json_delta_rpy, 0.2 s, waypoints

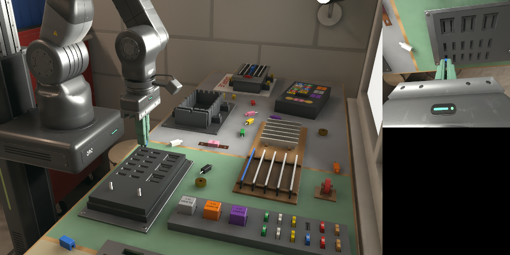R 339 -84 69, 0 0 -100, -1 -100 0, 4. Base. Camera 697 -773 466, -29 85 -43, 95 33 0

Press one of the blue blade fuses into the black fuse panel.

{"arm": {"position": {"x": 0.4, "y": -0.5, "z": -8.3}, "grip": 0.00}, "base": {"forward": -0.1, "left": -0.4, "turn_left": 0.0}}
